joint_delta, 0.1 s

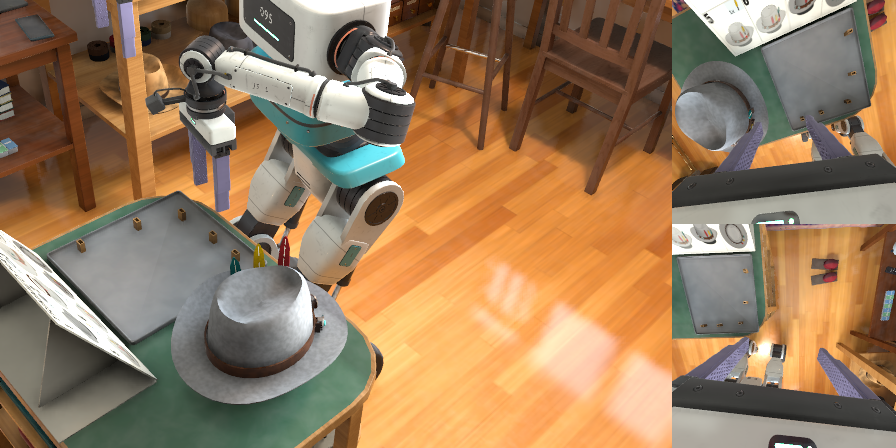R joints 131 33 -103 95 -55 97 -119, 417 -143 356, 0 0 -100, 0 -100 0, 128. L joints 118 56 -102 109 106 -97 50, 419 275 251, 1 5 -100, -3 -100 -5, 80. Torso joints 318. Base. Camera 909 1291 1164, -46 -60 -66, -83 56 7

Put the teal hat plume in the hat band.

done
